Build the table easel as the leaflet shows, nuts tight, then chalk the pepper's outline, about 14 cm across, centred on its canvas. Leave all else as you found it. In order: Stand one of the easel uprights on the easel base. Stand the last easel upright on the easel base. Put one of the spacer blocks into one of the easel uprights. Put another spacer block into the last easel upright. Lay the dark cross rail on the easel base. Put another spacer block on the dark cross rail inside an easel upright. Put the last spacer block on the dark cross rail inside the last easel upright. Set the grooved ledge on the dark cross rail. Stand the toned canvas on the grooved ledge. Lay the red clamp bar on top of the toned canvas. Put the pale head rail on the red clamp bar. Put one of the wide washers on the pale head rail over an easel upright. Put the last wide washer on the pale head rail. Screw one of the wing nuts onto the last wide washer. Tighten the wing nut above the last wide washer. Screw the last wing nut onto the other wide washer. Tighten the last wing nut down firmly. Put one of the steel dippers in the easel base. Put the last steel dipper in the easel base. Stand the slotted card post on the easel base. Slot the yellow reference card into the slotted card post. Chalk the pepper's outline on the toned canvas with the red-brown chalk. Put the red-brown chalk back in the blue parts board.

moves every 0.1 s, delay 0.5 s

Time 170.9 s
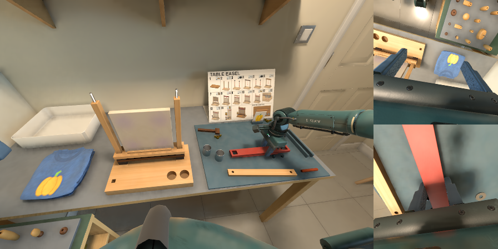C541 R594637360500600500488500599035e614544298 L415545282500600499402500482110e368523235

R462464489
R462463489
R461463488
R462464488
R462463489e486482511
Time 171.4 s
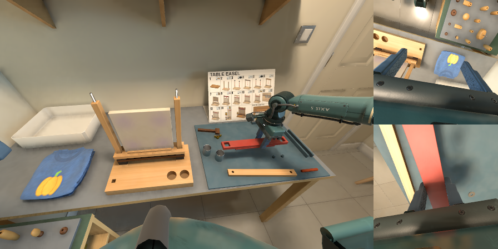C541 R578618356501600501488499599035e616536296 L415545282500600499402500482110e368523235

R462463489e483479512
R461463489
R461464489
R462463489
R462463489
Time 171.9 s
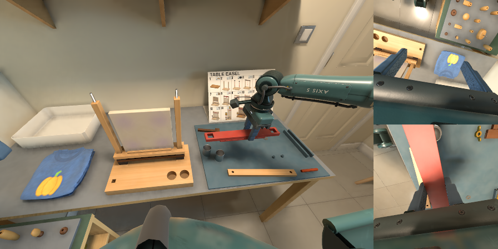C541 R558598350501600501488499599035e612529299 L415545282500600499402500482110e368523235

R461464490
R460464491
R459466492e467477509
R458467493
R456469496
